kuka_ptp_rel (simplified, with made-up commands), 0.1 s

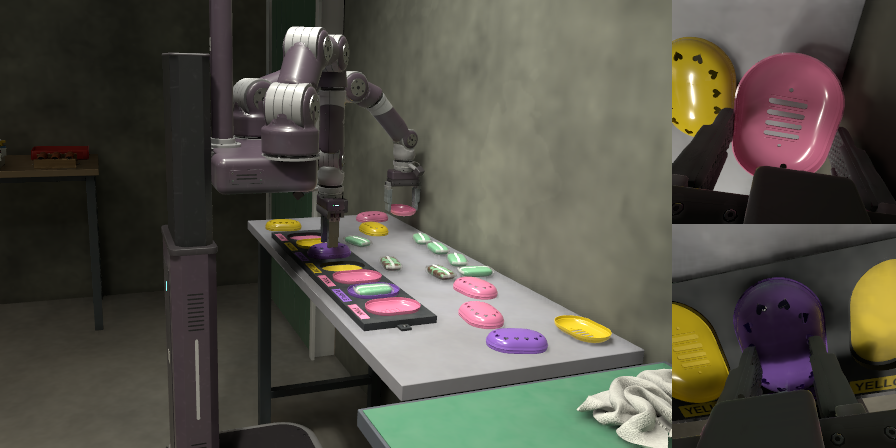R joints -53 37 44 100 -5 0 58, 234 47 57, 1 1 -100, 0 -100 -1, 44. L joints 14 70 15 48 0 47 75, 573 319 78, 0 1 -100, 100 -3 0, 84. Torso joints 807. Base. Camera -327 -1597 520, 32 92 -23, 94 -33 3

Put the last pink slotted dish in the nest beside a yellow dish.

R: PTP_REL {A1 -0.26, A2 -1.93, A3 -1.77, A4 3.18, A5 1.38, A6 0.47, A7 -1.13}
L: PTP_REL {A1 0.14, A2 -4.19, A3 3.05, A4 4.51, A5 0.03, A6 -3.53, A7 -4.64}
L: GRIP(80.1)
